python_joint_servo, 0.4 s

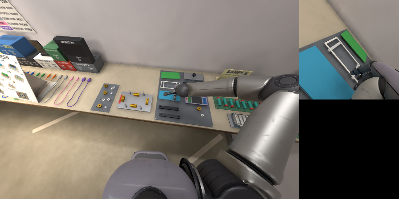R joints 119 40 34 113 47 44 -78, 522 -152 37, 2 0 -100, 99 -11 2, 61, tips 13 -11 103, 13 89 104, 5 36 62, -8 34 55. Torso joints 763. Base. Head 2 58. Camera 120 1 598, 53 2 -85, 4 -100 0
arm.servo_j([2.073, 0.698, 0.590, 1.966, 0.814, 0.775, -1.357])
arm.gripper.move(0.061)
arm.move_thumb(0.013, -0.011, 0.103)
arm.move_index(0.013, 0.089, 0.104)
arm.move_middle(0.005, 0.036, 0.062)
arm.move_ring(-0.008, 0.034, 0.055)
torso.move(0.763)
base.move(0.000, 0.000, 0.000)
head.move(0.043, 1.010)

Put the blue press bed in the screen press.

arm.servo_j([2.001, 0.685, 0.594, 1.936, 0.741, 0.769, -1.300])
arm.gripper.move(0.053)
arm.move_thumb(0.013, -0.003, 0.104)
arm.move_index(0.013, 0.082, 0.105)
arm.move_middle(0.005, 0.037, 0.062)
